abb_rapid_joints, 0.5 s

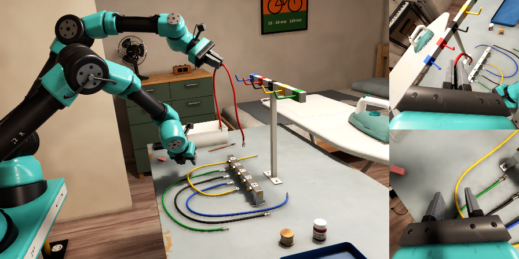R joints -27 57 90 28 13 113, 657 141 867, 28 56 -78, 90 -43 2, 44. L joints -12 34 68 19 32 101, 805 145 1228, 67 -53 -51, -74 -49 -47, 5. Camera 568 -961 1370, 11 94 -33, 98 -15 -9
T_ROB_R: MoveAbsJ [-27.3,56.5,89.8,27.7,13.1,113.5], vmax, fine, tool0;
T_ROB_R: g_MoveTo 43.6;
T_ROB_L: MoveAbsJ [-12.3,33.6,68.2,19.0,31.9,100.7], vmax, fine, tool0;
T_ROB_L: g_MoveTo 5.5;

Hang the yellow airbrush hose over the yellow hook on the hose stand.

T_ROB_R: MoveAbsJ [-26.6,59.4,90.1,27.5,9.7,115.5], vmax, fine, tool0;
T_ROB_R: g_MoveTo 19.7;
T_ROB_L: MoveAbsJ [-13.5,40.7,58.8,19.1,31.6,100.6], vmax, fine, tool0;
T_ROB_L: g_MoveTo 0.0;
